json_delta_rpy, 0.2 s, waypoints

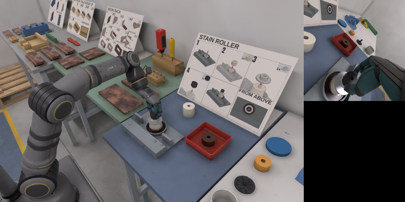R 489 -38 92, 1 2 -100, 0 -100 -2, 17, tips 12 19 104, 12 60 105, 6 38 53. Base. Camera 119 -555 630, 46 65 -60, 77 -63 -9

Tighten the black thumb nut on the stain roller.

{"arm": {"position": {"x": 0.0, "y": -0.3, "z": 0.3}, "rotation": {"roll": -1.2, "pitch": 0.4, "yaw": -36.1}, "grip": 0.02, "thumb": {"thumb_x": 2.8, "thumb_y": 15.5, "thumb_z": -3.9}, "index": {"index_x": 1.8, "index_y": -15.9, "index_z": -3.6}, "middle": {"middle_x": 0.0, "middle_y": 0.0, "middle_z": -0.1}}}
